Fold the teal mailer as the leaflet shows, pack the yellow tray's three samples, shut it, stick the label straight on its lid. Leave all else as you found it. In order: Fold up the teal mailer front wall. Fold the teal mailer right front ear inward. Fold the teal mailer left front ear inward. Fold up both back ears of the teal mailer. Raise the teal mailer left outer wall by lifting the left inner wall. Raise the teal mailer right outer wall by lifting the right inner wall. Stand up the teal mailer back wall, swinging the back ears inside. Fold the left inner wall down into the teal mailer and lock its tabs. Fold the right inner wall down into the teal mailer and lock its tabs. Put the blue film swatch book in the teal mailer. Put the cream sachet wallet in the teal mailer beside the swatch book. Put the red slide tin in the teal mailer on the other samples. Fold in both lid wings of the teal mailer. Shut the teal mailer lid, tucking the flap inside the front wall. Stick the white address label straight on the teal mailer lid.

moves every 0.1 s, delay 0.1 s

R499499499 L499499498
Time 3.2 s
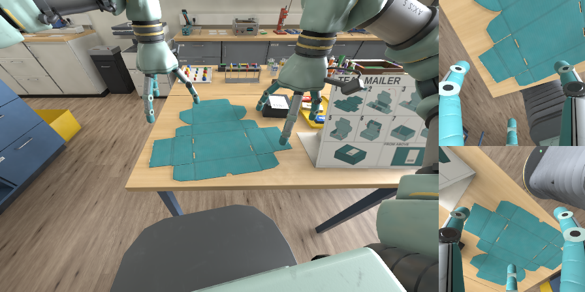C546 R544558328500600500402500481142t500418647i571541647m429541647e607526311 L464557346500600500598500519142t500582647i571459647m429459647e417508295 E489546

hold
hold
hold
hold
hold
R499498498
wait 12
R499496499 L499496499
R499490499e499492501 L499490499e502493502
R499481499e499482501 L499480499e502484502
R499471498e499473501 L499471498e502474501
R499464498e498468500 L500464498e503469500
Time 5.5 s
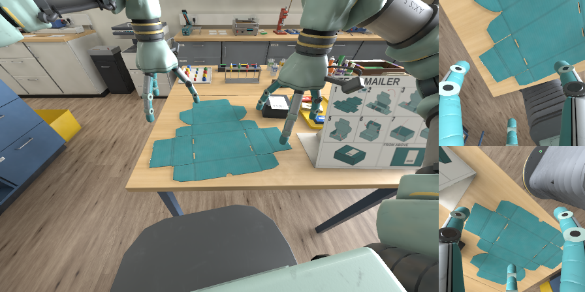C546 R544558328500600500402500481142t500418647i571541647m429541647e606524311 L464556346500600500598500519142t500582647i571459647m429459647e417507295 E489546

R499466498e498469500 L499467498e503470501
R499468499e498470501 L499468499e503472501
R500471499e499473501 L499472499e502474502
R499473499e499474501 L499473499e501475502
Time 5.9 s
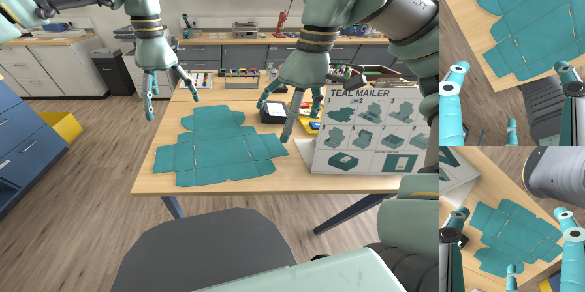C546 R544557328500600500402500481142t500418647i571541647m429541647e606523311 L464555346500600500598500519142t500582647i571459647m429459647e417506295 E489546

R499477498e500478502 L499478498e499478503
R499486498e500485502 L499486498e499486503
Re500493502
hold
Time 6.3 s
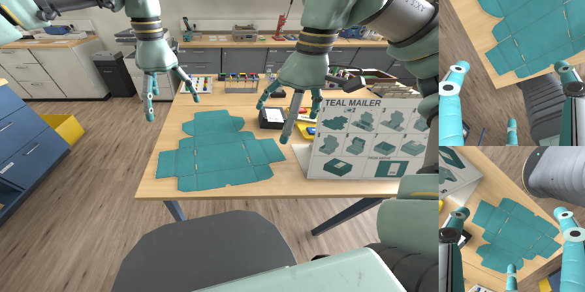C546 R544558328500600500402500481142t500418647i571541647m429541647e607525311 L464556346500600500598500519142t500582647i571459647m429459647e417508295 E489546

hold
hold
hold
hold
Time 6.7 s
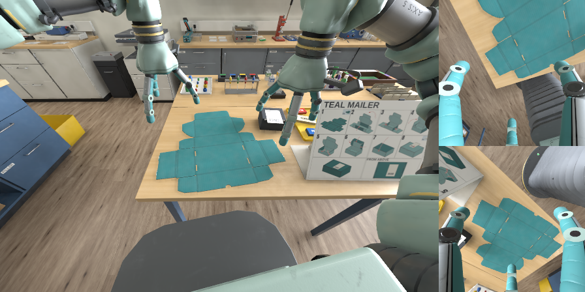C546 R544559328500600500402500481142t500418647i571541647m429541647e607526311 L464557346500600500598500519142t500582647i571459647m429459647e417508295 E489546

B499504495
B498516482
B496532464
B495547448
B494555439
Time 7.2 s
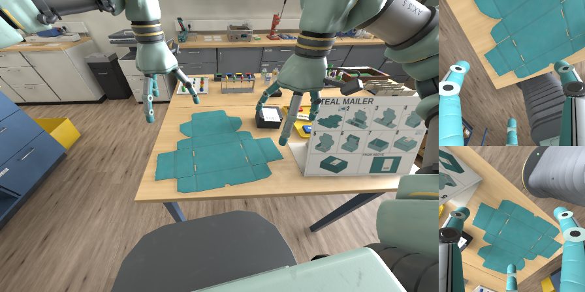C546 R543559327500600499402499481142t500418647i571541647m429541647e603525308 L463557346499600500598501519142t500582647i571459647m429459647e412508294 E489546

B494557438
B494550445
B495536459
B498518478
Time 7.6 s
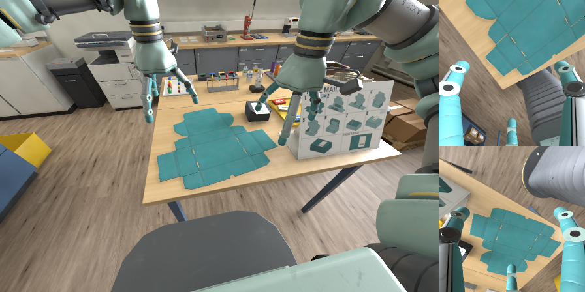C546 R544558328501600500402501481142t500418647i571541647m429541647e608526311 L464556347501600500598499519142t500582647i571459647m429459647e418508297 E489546

hold
hold
hold
hold
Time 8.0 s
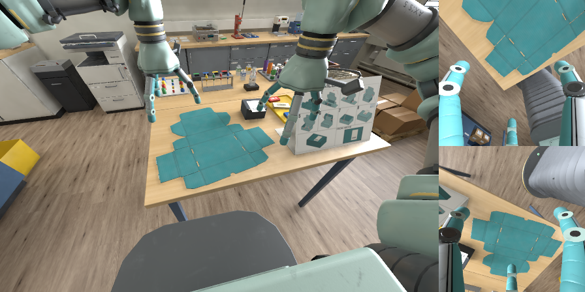C546 R544559328500600500402500481142t500418647i571541647m429541647e606526311 L464557347500600499598501519142t500582647i571459647m429459647e416508295 E489546

hold
hold
hold
hold
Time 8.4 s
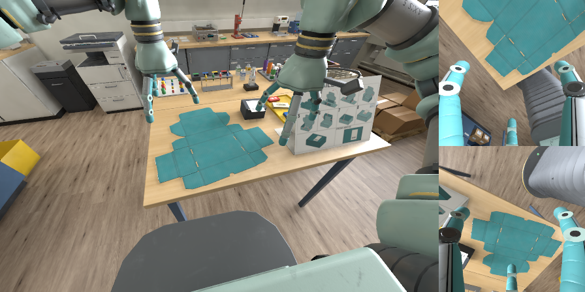C546 R544558328500600500402500481142t500418647i571541647m429541647e607526311 L464556346500600500598500519142t500582647i571459647m429459647e417508295 E489546

hold
hold
hold
hold
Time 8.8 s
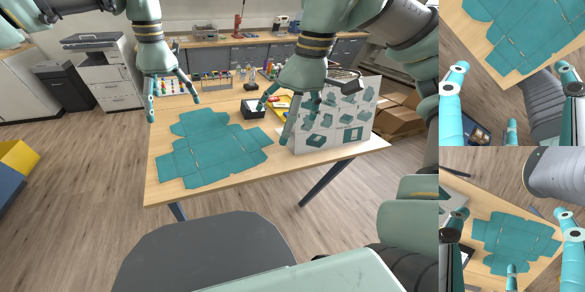C546 R544559328500600500402500481142t500418647i571541647m429541647e606526311 L464557346500600500598500519142t500582647i571459647m429459647e416508295 E489546

R498506506500494500500t500507500i494497500m506497500 L495504501500492500500t500493500i494503500m506503500
R498515515500488500500t500512500i490494500m510494500 L492510504499484500500t500488500i489506500m511506500
R498522523499482501500t500511500i490494500m510494500 L489516507499477500500t500489500i490506500m510506500
R498524526499481501500t500509499i491495499m509495499 L488518508499475500500t500491500i491506500m509506500
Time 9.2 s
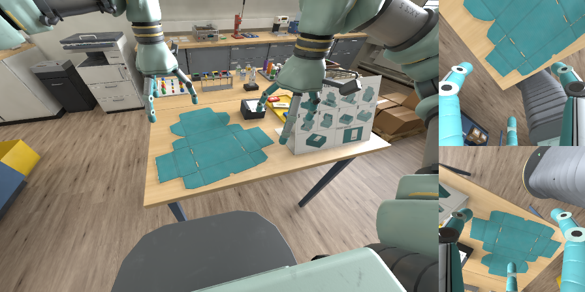C546 R544561330500600500403500474129t500428647i563536647m437536647e606528312 L463558347500600499596500528129t500572647i562464647m438464647e416510296 E489546

R497522527499480501500t500506500i497498500m503498500 L489520506499474501500t500494500i497502500m503502500
R497521527499480501500t500505500i497498500m503498500 L492520503499474501500t500495500i496502500m504502500
R497520527500480501500t500497501i495497501m505497501 L495522501499474501500t500504500i496502500m504502500
R497520527500480501500t500506501i482490500m518490500 L497522500499474500500t500494501i483510500m517510500
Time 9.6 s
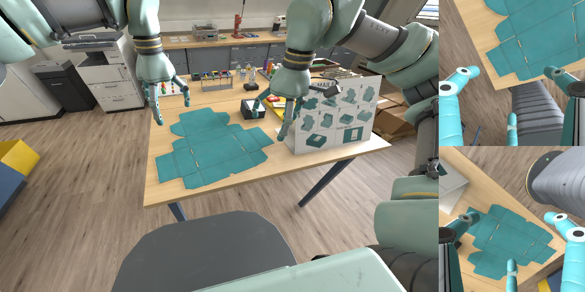C546 R543569339499600498412498453114t500436647i557533647m443533647e605531314 L460565349499600498584502554114t500564647i556467647m444467647e414514297 E489546

R497520528500480500500t500502500i499499500m501500500 L498522500499474500500t500498500i499501500m501501500
R497520528500480500500t500511500i490494500m510494500 L498523499499474500500t500490500i491505500m509505500
R497520528499480500500t500499499i508504499m492504499 L498523499499474501500t500501499i507496499m493496499
R497520528499480501500 L498523499499474501500
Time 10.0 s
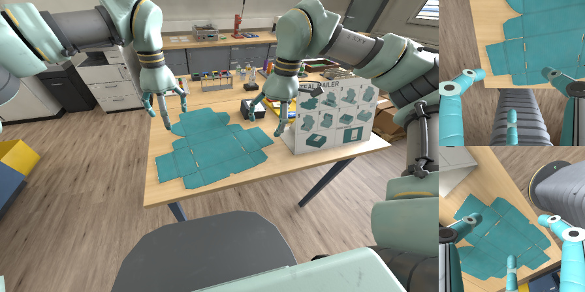C546 R542576348499600497424497435095t500442647i546527648m454527648e602533317 L459572350500600496565503576096t500559647i547473647m453473647e412520299 E489546

R497520528499480501500i508505499 L498522499499474500500
R497520528500480501500 L498522499499474500500i503498500m497498500
R497520528500480501500m499501500 L498523500499474500500
R497520528500480501500 L498523500499474501500
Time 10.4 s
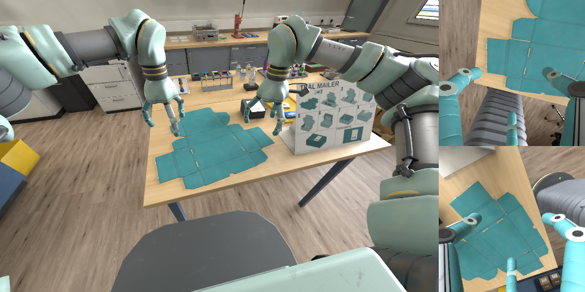C546 R542582358499600495440495420109t500437647i554531647m446531647e598535320 L459580350501600495541504591110t500563647i554469647m446469647e411525301 E489546

R497520528500480501500 L498523500499474501500
R497520528500480501500 L498522499499475500500
R497520528500480501500 L498523499499474500500
R497520528499480501500 L498523499499474500500
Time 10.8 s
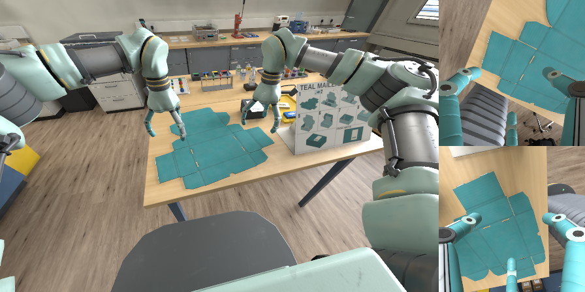C546 R541589367499600494459494409110t500437647i555531647m445531647e593538323 L459588350501600494514506599110t500563647i555468647m445468647e409531302 E489546

R497520528499481500500 L498523499499474500500
R498520528500481500500 L498522500499474501500
R498520528500480500500 L498523500499474501500
R498520527500480501500 L498522500499474501500
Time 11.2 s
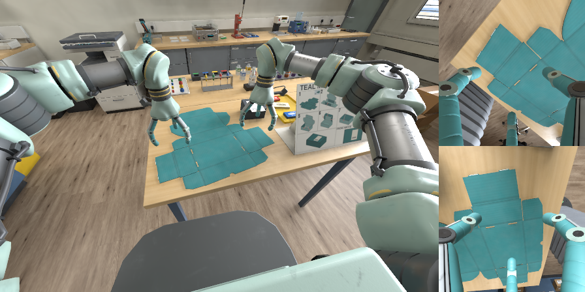C546 R541596376500600492480492402110t500437647i555531647m445531647e586540327 L458595351503600494486507599110t500563647i555468647m445468647e408537303 E489546

R497519528500480501500 L497522500499474500500
R497519527500480501500 L494520502499474500500
R497520527500481501500 L491518504499474500500
R497521525500483501500 L488517507499475500500e498521502
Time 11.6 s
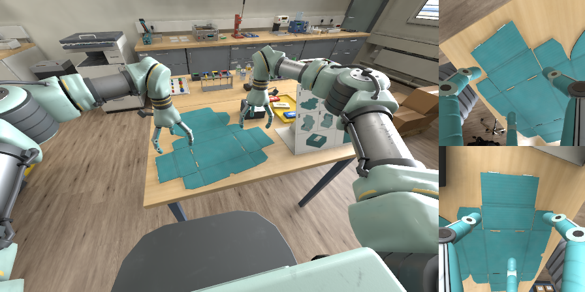C546 R540603385500600491502491400110t500437647i555531647m445531647e576543330 L457602351504600493458508590110t500563647i555468647m445468647e407543303 E489546

R498528517500488500500 L488522507499480500500
R498533509500493500500 L491531505499485500500
R500539502 L495541502
R501539499 L498546500
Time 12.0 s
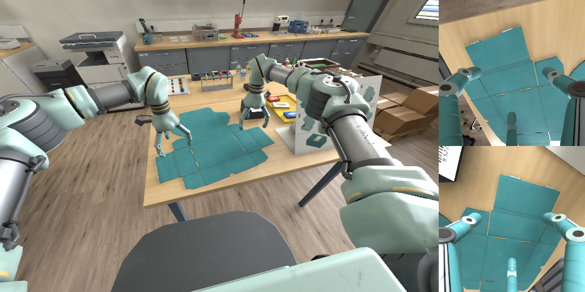C546 R539612391501600491515491402110t500437647i555531647m445531647e569549332 L454610354506600493439509579110t500563647i555468647m445468647e406550303 E489546

R500529498 L499536499
hold
R499504498
L500500498
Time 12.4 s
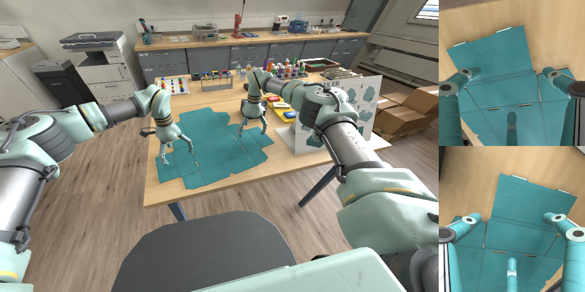C546 R539621392501600491515491402110t500437647i555531647m445531647e569554332 L454621354506600493438509578110t500563647i555468647m445468647e406556303 E489546

hold
hold
hold
hold
R500497496 L500497498
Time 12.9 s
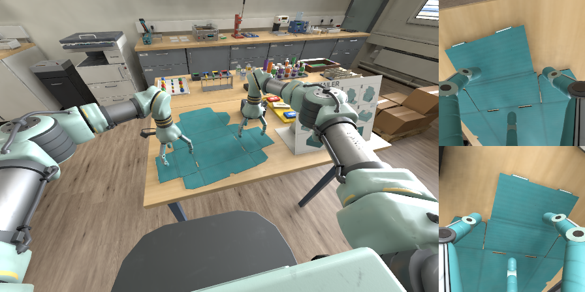C546 R539621392501600491515491402110t500437647i555531647m445531647e569554333 L454621354506600493438509578110t500563647i555468647m445468647e406556303 E489546

hold
hold
hold
R500498497
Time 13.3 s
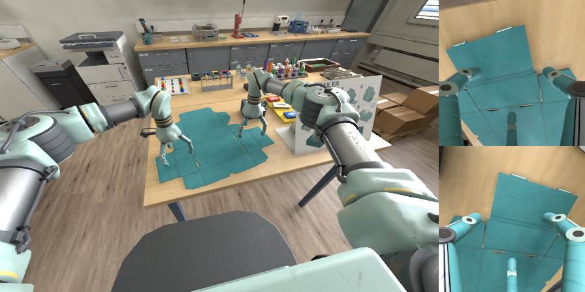C546 R539621391501600491515491402110t500437647i555531647m445531647e570554332 L454621354506600493438509578110t500563647i555468647m445468647e406556303 E489546

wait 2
R500504497 L499504498
R499509497 L499509497
R499513497 L499513497
R499513498 L500513498
L500509498
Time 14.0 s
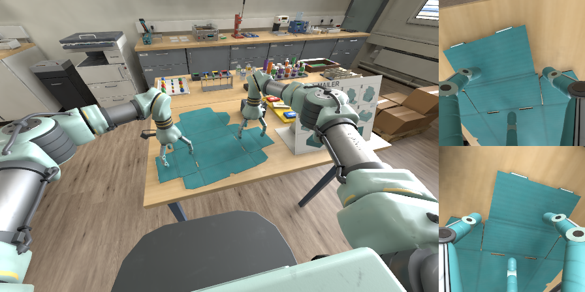C546 R539624391501600491515491402110t500437647i555531647m445531647e569556333 L454624353506600493438509578110t500563647i555468647m445468647e405558303 E489546

R500504498
hold
hold
Lt500499500
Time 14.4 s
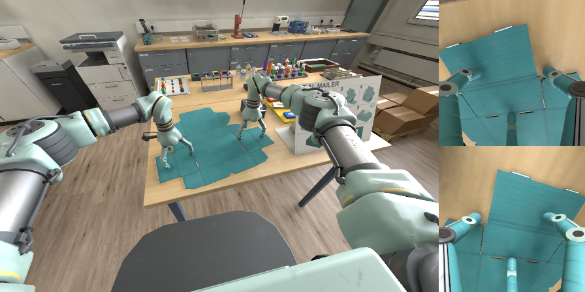C546 R539625391501600492515492401110t500437646i555531647m445531647e569557333 L454625354505600494438508578111t500564646i555468647m445468647e405559304 E489546

hold
R499501495 L499501497
R498500491t500499500 L497500493
R495500487499501500500 L494500490
R493500482499503500500 L490500489499502500500t500498501
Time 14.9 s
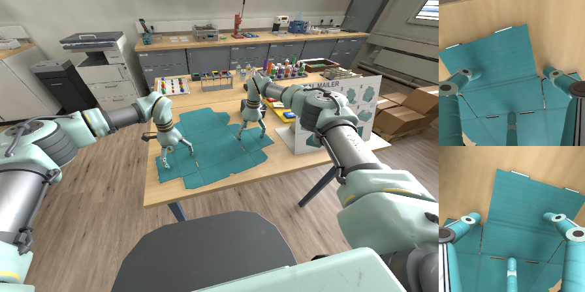C546 R539625390501600492515492401112t500435646i555531647m445531647e571556332 L453625352505600494438508578111t500564646i555468647m445468647e404559303 E489546

R489500476499505500500 L485500489499504500500
R485499469499506500500t500503501 L480500488499506500500t500498501
R482499464499506500500 L475500487499507499500
R480499461499506500500t500504501 L473501486499507499500
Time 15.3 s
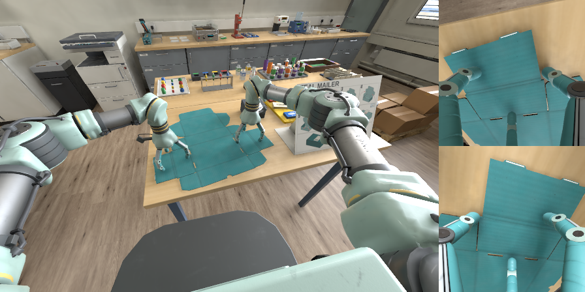C546 R535625382500600492509492401111t500435647i555531647m445531647e577556331 L448625349504600494443508581110t500562647i555468647m445468647e399558300 E489546

R480500459499506500500 L471501485499507499500
R480500459499507500500t500503500 L471501485499507500500
R480500459498507500500t500503500 L471501485499507500500
R480500460498507500500t500503500 L471501485499506500500
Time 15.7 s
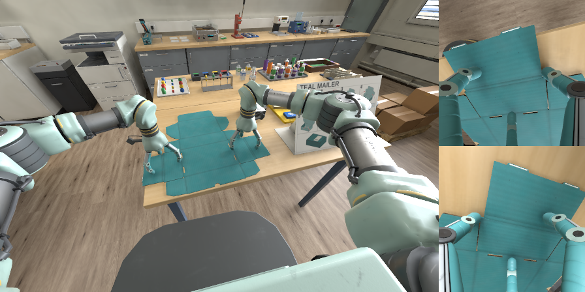C546 R529625370500600492502492400110t500437647i555531647m445531647e582557329 L440625346504600493449508586110t500562647i555468647m445468647e392557295 E489546

R481500463498507500500 L473501486499506500500t500501500
R484500469499507500500 L477501488499506500500
R489500477 L483501491498505500500
R494500486499503500500
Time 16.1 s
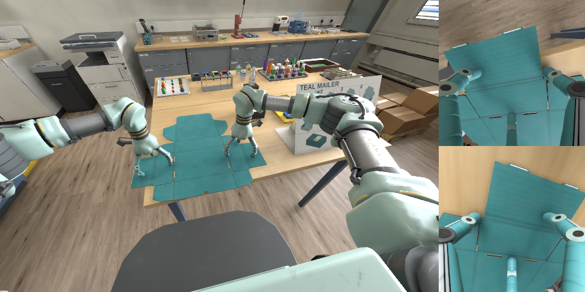C546 R524625361499600492494492400110t500437647i555531647m445531647e584558329 L432625342504600493455508589110t500563647i555468647m445468647e387556291 E489546

L495500496498502500500
Lt500500499
hold
hold
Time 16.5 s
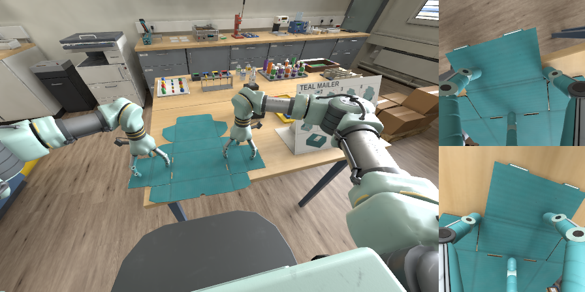C546 R523625359499600492493492401110t500437647i555531647m445531647e584558329 L431625342503600492457508590111t500563646i555468647m445468647e387556291 E489546

R500489498t500505500i496498500m504498500 L500495498
R499480497499501500500t500512500i489494500m510494500 L500489498
R494477490502505501500m510494500 L500484499t500499501
R489483481505509503500t500507500i490494500m510494500 L501481499
R484491472507513504500t500504500i490494497m510494498 L507484501501501500500
